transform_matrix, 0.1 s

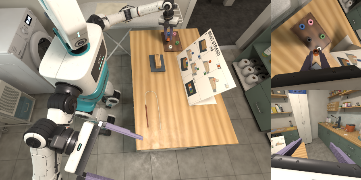R 372 -407 430, 95 -12 -29, -18 -96 -19, 128. L 514 462 103, 22 -5 -97, 92 -33 23, 27. Base. Camera 381 -396 891, -6 43 -90, 99 15 1
right matrix: 0.257 -0.181 0.949 0.372 -0.236 -0.964 -0.120 -0.407 0.937 -0.193 -0.290 0.430; gripper: 0.128
left matrix: 0.335 0.915 0.224 0.514 0.942 -0.333 -0.048 0.462 0.030 0.227 -0.973 0.103; gripper: 0.027
base: 0.000 0.000 0.000

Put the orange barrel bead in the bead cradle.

right matrix: 0.257 -0.181 0.949 0.372 -0.237 -0.964 -0.120 -0.407 0.937 -0.194 -0.290 0.431
left matrix: 0.267 0.945 0.188 0.506 0.957 -0.237 -0.164 0.445 -0.110 0.224 -0.968 0.107; gripper: 0.022
